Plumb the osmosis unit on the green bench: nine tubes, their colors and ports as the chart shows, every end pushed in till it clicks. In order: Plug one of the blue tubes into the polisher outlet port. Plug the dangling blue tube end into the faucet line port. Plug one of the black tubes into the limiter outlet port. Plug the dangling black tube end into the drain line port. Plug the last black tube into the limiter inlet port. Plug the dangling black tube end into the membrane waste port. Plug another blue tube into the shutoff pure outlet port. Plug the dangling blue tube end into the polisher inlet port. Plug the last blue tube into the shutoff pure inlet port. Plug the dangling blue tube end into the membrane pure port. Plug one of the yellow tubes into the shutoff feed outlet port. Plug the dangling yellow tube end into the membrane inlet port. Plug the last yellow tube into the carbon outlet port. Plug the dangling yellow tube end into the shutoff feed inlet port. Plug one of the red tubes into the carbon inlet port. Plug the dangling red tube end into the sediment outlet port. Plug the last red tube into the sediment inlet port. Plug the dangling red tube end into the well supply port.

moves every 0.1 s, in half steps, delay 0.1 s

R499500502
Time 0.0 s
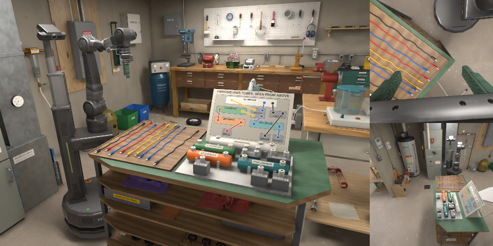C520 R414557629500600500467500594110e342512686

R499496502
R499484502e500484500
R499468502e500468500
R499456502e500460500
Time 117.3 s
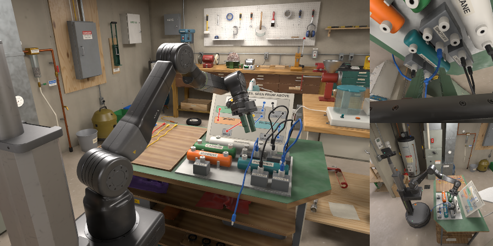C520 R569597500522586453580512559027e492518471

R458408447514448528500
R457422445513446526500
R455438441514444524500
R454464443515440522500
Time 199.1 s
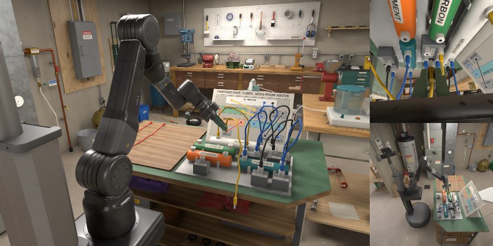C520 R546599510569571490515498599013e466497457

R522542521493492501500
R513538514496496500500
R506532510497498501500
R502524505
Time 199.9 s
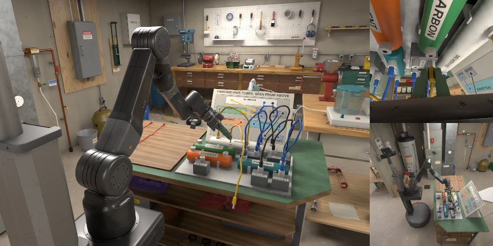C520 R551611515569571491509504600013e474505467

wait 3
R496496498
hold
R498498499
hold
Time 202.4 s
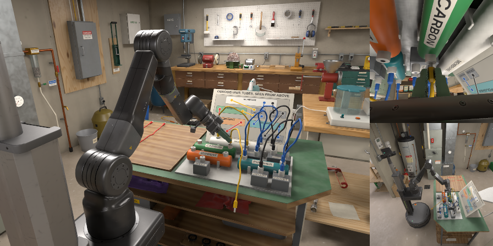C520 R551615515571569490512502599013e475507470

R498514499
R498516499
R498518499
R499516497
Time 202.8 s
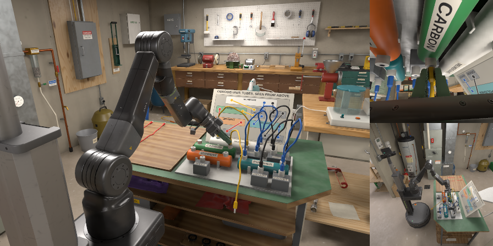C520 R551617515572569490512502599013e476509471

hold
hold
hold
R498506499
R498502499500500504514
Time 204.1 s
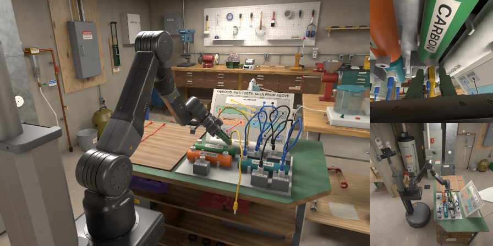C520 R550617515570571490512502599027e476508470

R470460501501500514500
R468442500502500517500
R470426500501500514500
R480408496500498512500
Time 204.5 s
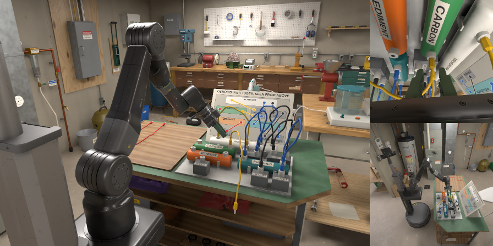C520 R544606516562578492511502599027e470502465

R488398493498496508500
R493396487497494505500
R496400477497492505500
R494420458494482511500
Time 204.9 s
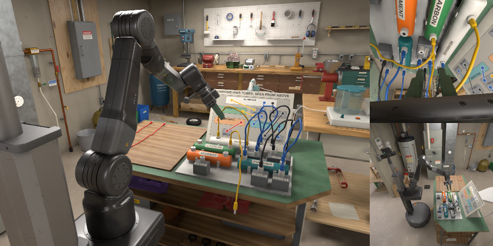C520 R542587514558581493508503600027e463494453

R490446435490472515500
R488470414487460520500
R484490397486450525500
R483498390487444523500
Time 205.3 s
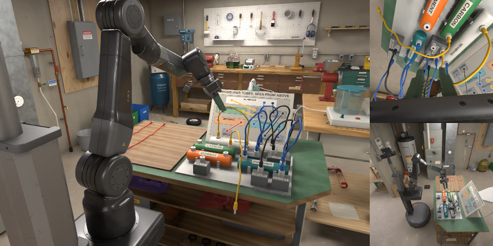C520 R539574498547588500480510598027e458487436

R482502387490444522500
R482512392493444521500
R483526399495446518500
R484546409497450514500
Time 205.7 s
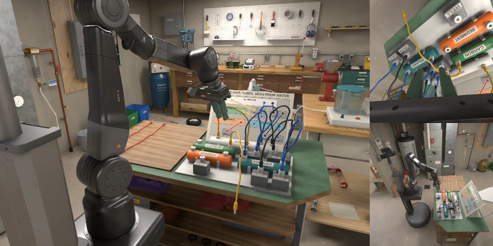C520 R536576474529595512440509579027e451483419

R486562417498454512500
R487578424500458512500
R488588427501460510500
R489590430502462508500
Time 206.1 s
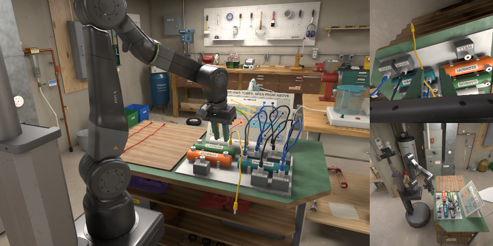C520 R533589458516597519418503557027e451483415

R488588431503462506500
R489580437504466505500
R491566447504470505500
R493548464503478504500
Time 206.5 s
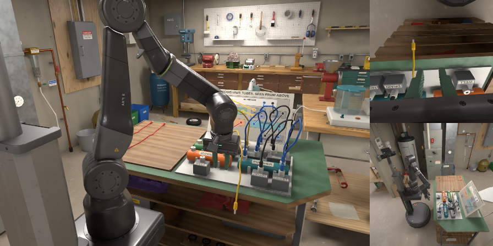C520 R530610441504596526405496530027e463485417

R495528477502488501500
R497512489500494500500
hold
hold
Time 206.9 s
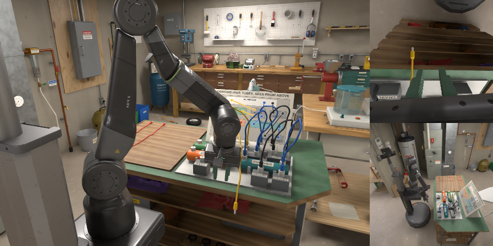C520 R530616437500596528403494521027e471486418

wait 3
R497500501
hold
hold
R499500502
hold
hold
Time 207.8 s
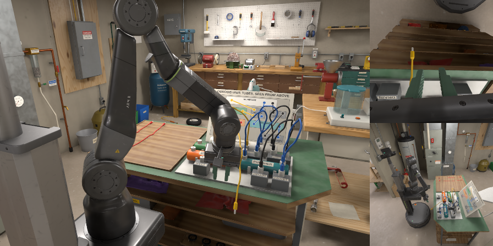C520 R530616437500596527402494521027e471487418

R504510502
R511522504
R526540507
R536556509499502502500
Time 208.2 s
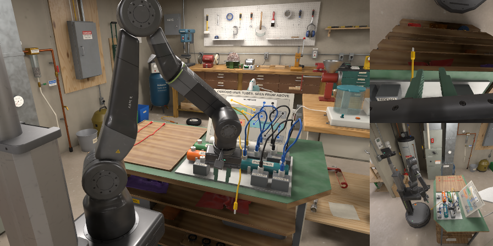C520 R531618438500596527402494521027e474488419

R543566510497502501500
R543568512497502501500
R536564513
R528558511
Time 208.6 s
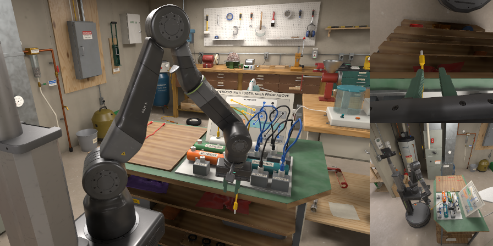C520 R539631440499596526403493522027e492496425

R516548509
R506542510
R501536510
R497532510
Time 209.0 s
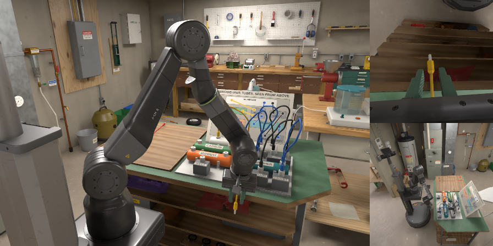C520 R545643442499597526403493523027e504504429

R497524505
R498514504
R497506501498502499500
hold
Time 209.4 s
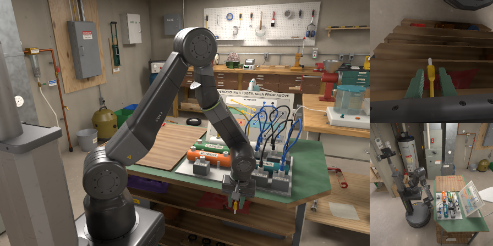C520 R545650444499597526403493523027e508507431

R498498499500500500500
R498498499
R498498499500500500473
hold
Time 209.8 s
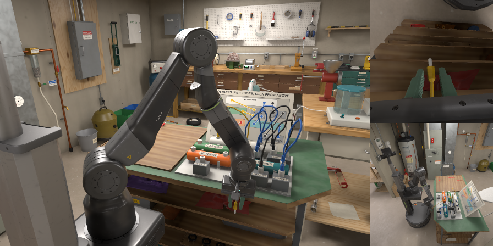C520 R545650444499597525403493523027e508507431

hold
R497500501
hold
hold
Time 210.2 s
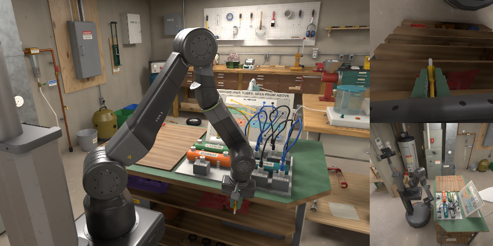C520 R545650444499597525403493523013e508507431

hold
R498498499
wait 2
R498490499
R498478499
R496462498
R497446496
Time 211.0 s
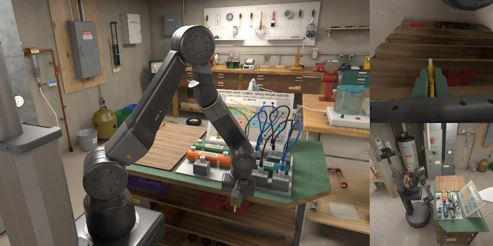C520 R545647444499597525403493523012e506506431

R499434497
R498426499
R499416502501502498500
R501408507499506497500
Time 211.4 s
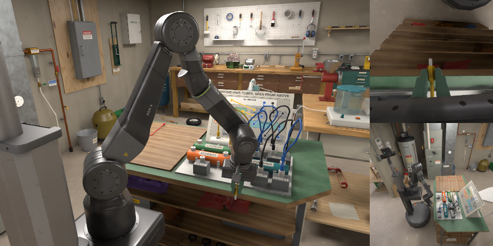C520 R545632444500597525403494524012e495498427

R504398514499510497500
R506388522500512496500
R507382524499514493500
R507378524499514493500
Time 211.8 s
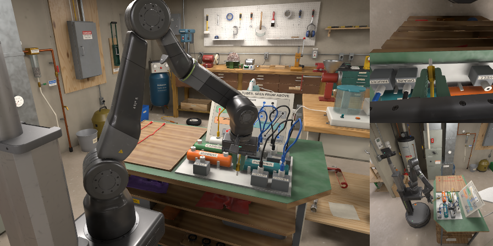C520 R546612446504597525405496530012e478489422

R509376525499514493500
R508378527498516495500
R508378527501516494500
R508380527502516492500
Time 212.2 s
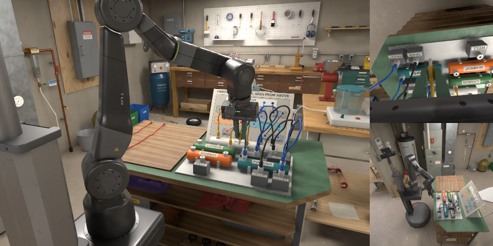C520 R548581453513597523410502543012e461484418

R511392534502520492500
R516410545502526488500
R522438564505536482500
R526462581510546478500
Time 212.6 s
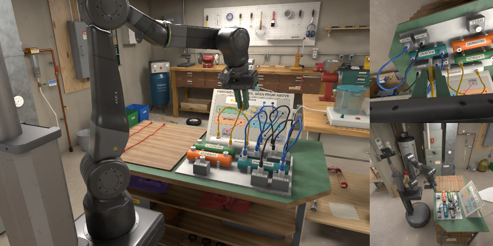C520 R552559461525595520420509559012e453483415

R532482591513554473500
R535492597519556469500
R535494602526554466500
R535498599527550467500
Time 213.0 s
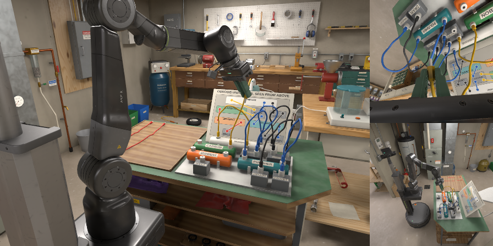C520 R559555482551585514453514587012e455484421

R529510589528544470500
R524528577526536473500
R515558552518522480500
R510588528511512488500
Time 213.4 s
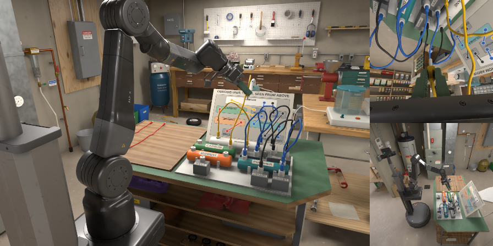C520 R565559501572569510484503599012e462487433

R503608511507506495500
R500620500
R499622497
R499618497
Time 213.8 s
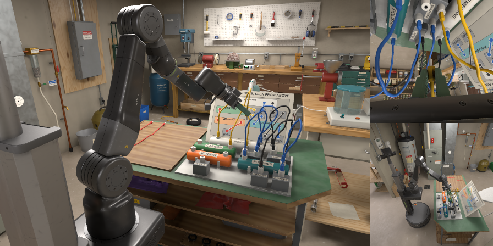C520 R566583503574566509488500599012e470492443

R496604498
R496588498
R496564498
R499544497
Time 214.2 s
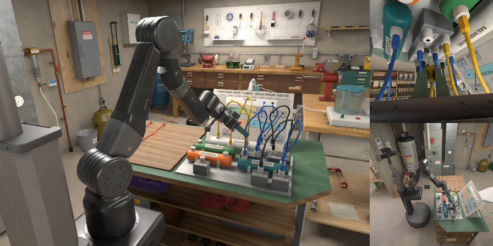C520 R566605503574566509488500599012e481499451

R499526497
R498516499
R496506498
hold
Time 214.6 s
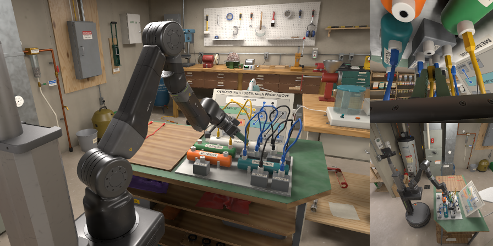C520 R566611503574566509488500599012e485502454

R498498499
hold
hold
hold
hold
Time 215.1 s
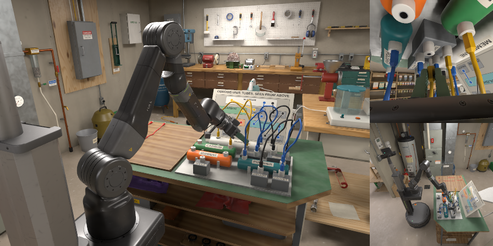C520 R566611503574566509488500599012e485502454

hold
R497502496
R497508496
R499512497
R499512497500498500500
R499510497
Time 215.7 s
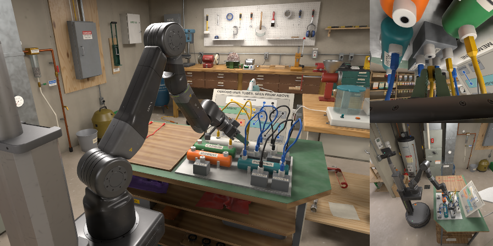C520 R566613503574566509488500599012e486503455

R499506497
R499504497
hold
hold
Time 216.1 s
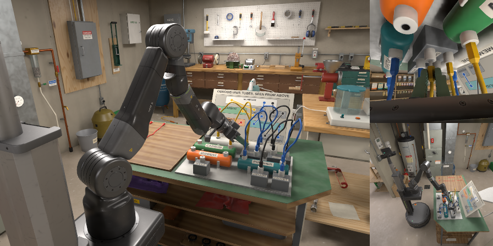C520 R566615503574567510487500599012e487504455

R501506498
R501510498
R501514498
R501514498
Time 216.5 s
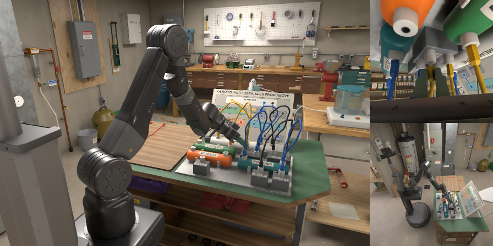C520 R566616503574566510487500599012e488504455

R501516498
R501518498
R501518498
hold
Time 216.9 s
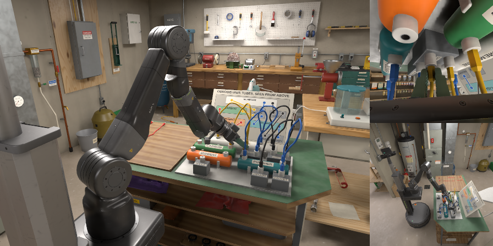C520 R566618503575566510487499599012e489505456

hold
R501506498
R501502498499500502515
hold
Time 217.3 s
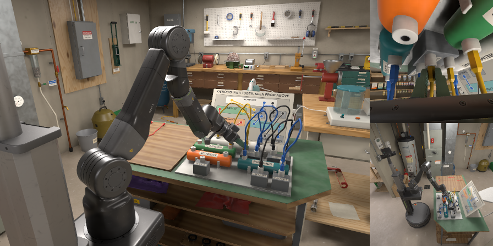C520 R566618503574566510487500599012e489505456

hold
hold
R498496499
hold
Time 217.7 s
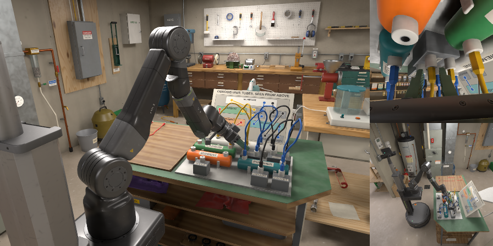C520 R567618503574566510487500599027e489505456

hold
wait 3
R497496496
hold
hold
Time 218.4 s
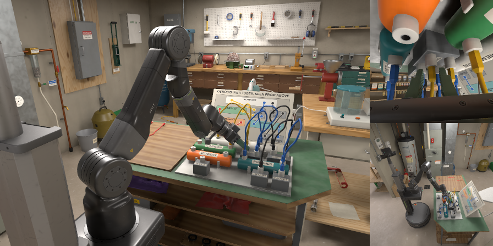C520 R567618502574566510487500599027e489505456

hold
R492494498
R483486498
R471476495
R458468493497500501494
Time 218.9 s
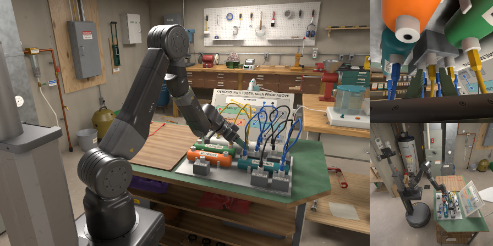C520 R566617502574566510487500599027e488504455

R440466490493500505500
R422470489488498509500
R406480489482494515500
R393490491475492520500
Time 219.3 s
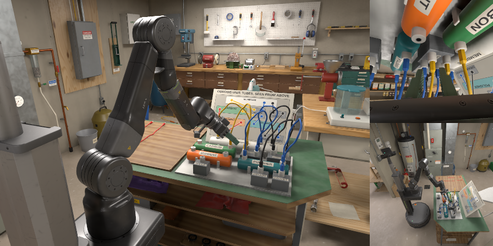C520 R555610501572569508486503599027e476497452

R385496498469492527500
R379502509467490530500
R375504520467488534500
R374504529466488536500
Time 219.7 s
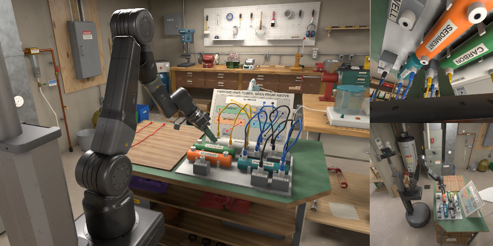C520 R528608501558582496476521595021e461493451

R375504536468486537500
R377502537468484537500
R377502537469484540500
R377502537471486541500
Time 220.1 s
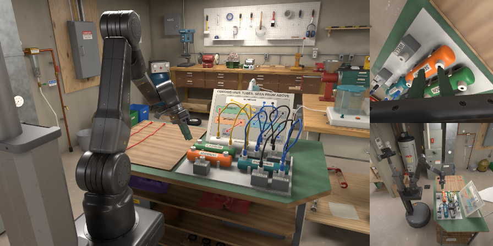C520 R504609507538591482461533586021e452494457

R380506539473486540500
R383510543475484541500
R385518546477486542500
R391526549480486541500
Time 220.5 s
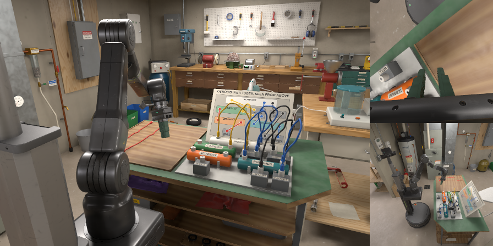C520 R474610517511593464439535571021e447500468

R393532553480486541500
R395534554481488542500
R395534554483488543500
R398532553484488541500
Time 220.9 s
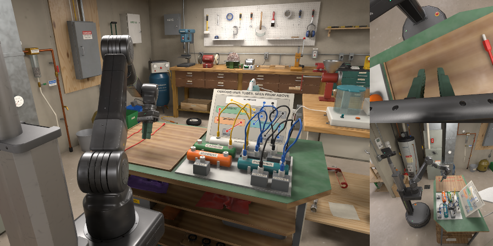C520 R450617529488586450423523559021e442513484

R407530549486490538500
R420526541488492534500
R445518529493496526500
R467512518496498516500
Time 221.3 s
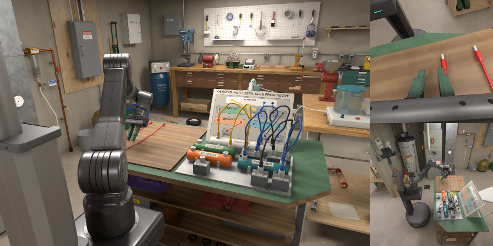C520 R429623540470573439414506550021e437529497

R484504507498500508500
hold
hold
hold
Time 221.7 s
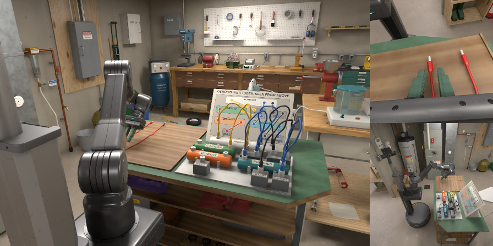C520 R424625542465569437413501549021e436534500

hold
hold
R504500497
R505500496
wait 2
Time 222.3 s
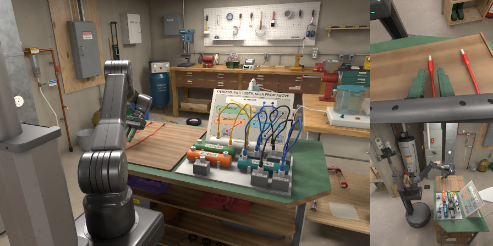C520 R425625542465569437413501549021e436534500

hold
R499504493
R495512488
R492520482502498501500
R490528476
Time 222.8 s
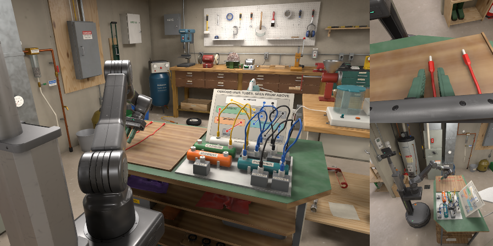C520 R424627541465569437413501549021e436534500

R488528475500498500500
R490528476
R493522480500498500500
R494516485
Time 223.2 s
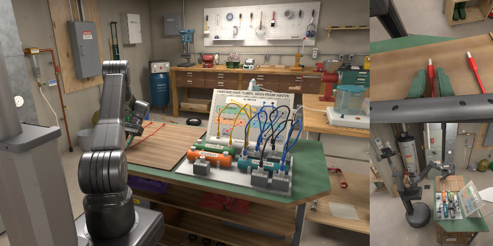C520 R422633536466569437412500548021e434534500

R496508491
hold
hold
R501498498500500500479
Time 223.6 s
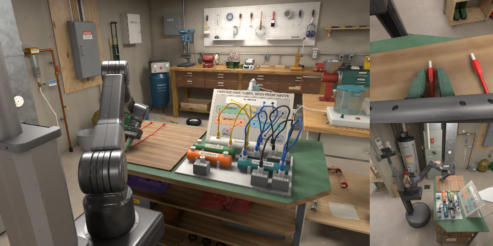C520 R421636535466569436412500547021e433534500

hold
hold
hold
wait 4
R501492498503500499500
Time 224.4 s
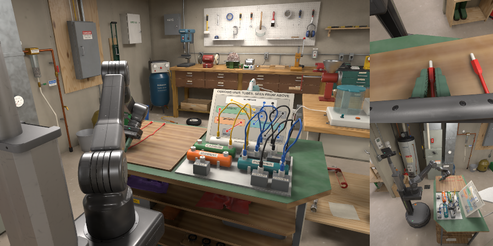C520 R421636535466569436412500547013e433534500

R502482496508500498500
R503466495513500493500
R504450493517502489500
R507430488521510479500
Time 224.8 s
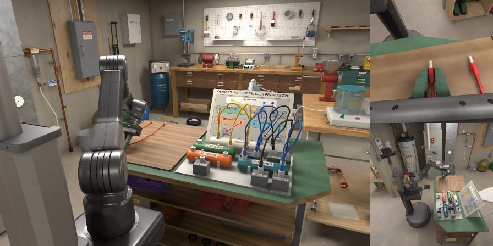C520 R421630534468575442412500548013e433529497

R513414480523516471500
R520402472526524464500
R525394468527532460500
R528390465529536459500
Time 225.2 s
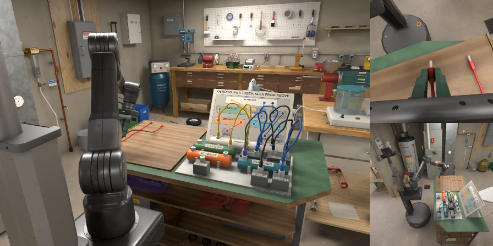C520 R424611530481590461422510562013e432509479

R528390465531536460500
R528386465532538463500
R528386465534540466500
R534390459532542472500
